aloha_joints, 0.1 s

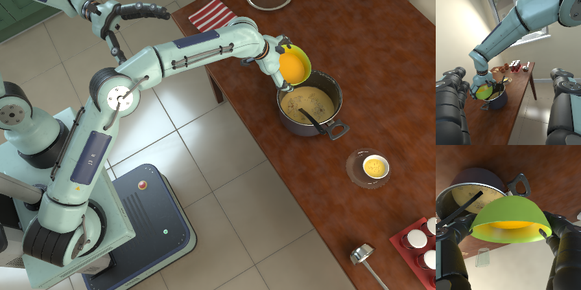R joints -39 71 -55 57 17 49 -73, 868 -58 212, 50 -5 -87, 44 87 20, 116, tips 0 -68 177, 15 67 179, -15 74 178. L joints 12 7 -6 134 62 79 -94, 511 120 434, 44 -89 -7, -87 -41 -25, 152, tips 0 92 177, 15 -91 178, -15 -91 178. Torso joints 495. Camera 465 -593 1233, 7 38 -92, 86 -49 -13
[0.205, 0.126, -0.097, 2.333, 1.084, 1.378, -1.641, 1.00, 0.000, 0.092, 0.177, 0.015, -0.091, 0.178, -0.015, -0.091, 0.178, -0.678, 1.242, -0.968, 1.000, 0.294, 0.863, -1.267, 0.76, 0.000, -0.068, 0.177, 0.015, 0.067, 0.179, -0.015, 0.074, 0.178, 0.495]

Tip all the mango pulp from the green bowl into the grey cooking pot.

[0.205, 0.125, -0.097, 2.333, 1.084, 1.378, -1.641, 1.00, 0.000, 0.092, 0.177, 0.015, -0.091, 0.178, -0.015, -0.091, 0.178, -0.603, 1.209, -0.910, 0.936, 0.325, 0.945, -1.280, 0.67, 0.000, -0.058, 0.178, 0.015, 0.059, 0.180, -0.015, 0.064, 0.180, 0.495]
